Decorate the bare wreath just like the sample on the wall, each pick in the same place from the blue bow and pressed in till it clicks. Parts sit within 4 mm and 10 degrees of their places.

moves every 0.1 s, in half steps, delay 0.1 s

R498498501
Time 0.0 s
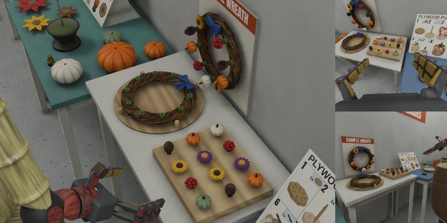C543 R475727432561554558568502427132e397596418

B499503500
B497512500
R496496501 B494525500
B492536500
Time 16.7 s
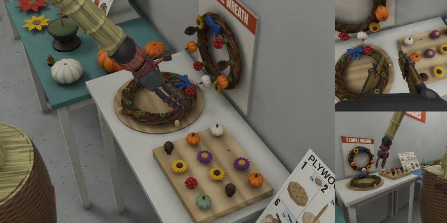C543 R499757541557581511518501402047e407618497

R467508393499520503500e487490468
R469508401499518503500
R473508412499516503500
R481504435498512501500
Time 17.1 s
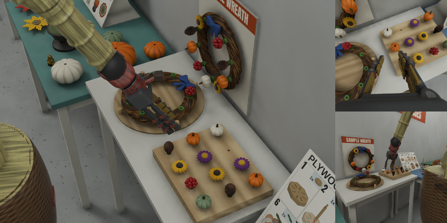C543 R492759520557582503505501400047e402616488

R486502458498508501500
R493500479
R497498491498502501500
hold
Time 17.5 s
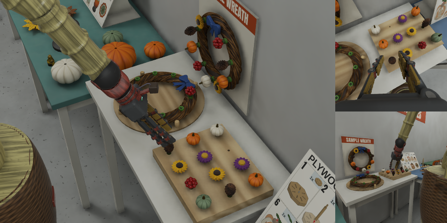C543 R489760511557582500499501400047e400616485

hold
hold
hold
hold
R499504498
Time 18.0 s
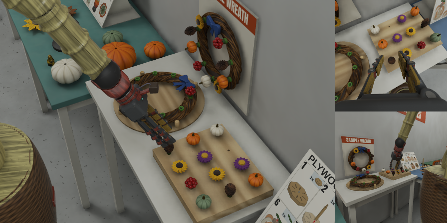C543 R489760510556583499498500400047e400616485

R499512498
R499528496
R496538495
R496542495502502499500
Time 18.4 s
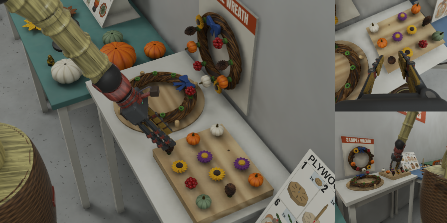C543 R489765510556583499498500400047e401618485

R497538497
R497528499
R497518499
hold
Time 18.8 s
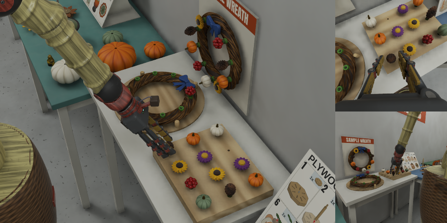C543 R489773510556583499497500400047e403626486

hold
hold
R497498497500500500460
R499498498500500500460
R499498498500500500460
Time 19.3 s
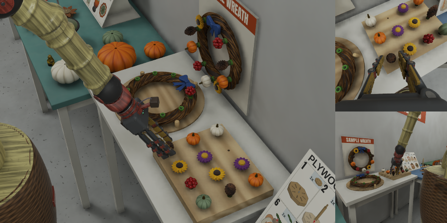C543 R489773510557582499497500400047e403627486

hold
R497498497500500500460
R497496497500500500464
hold
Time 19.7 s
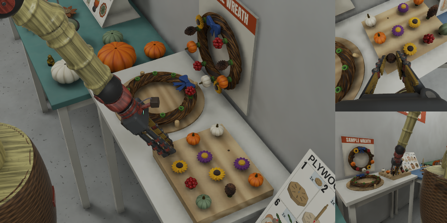C543 R489773510556583499497500400031e403627486

hold
R499496498
R499488498
R499476498
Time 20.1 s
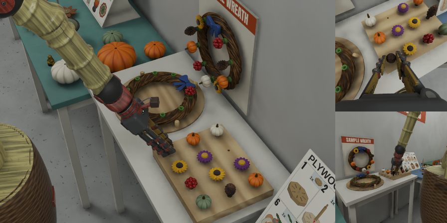C543 R489773510556583499497500400030e403627486

R499462498
R499450498
R500434500
R501422504
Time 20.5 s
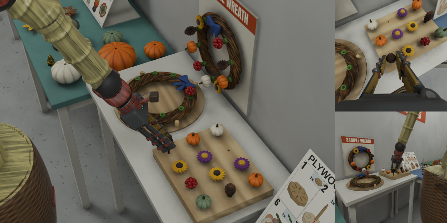C543 R489767510557582499498500400030e401621485

R504426520500496500500
R509442539500494500500
R516464566500490500500
R521480590500486500500
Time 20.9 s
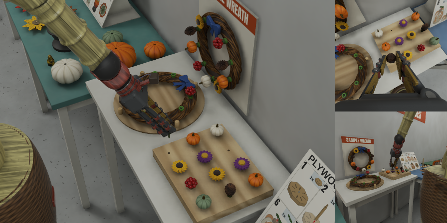C543 R490754513557582500499500400030e399610486

R523492602500484500500
R522492604502484499500
R521490603502482499500
R520490599502482499500
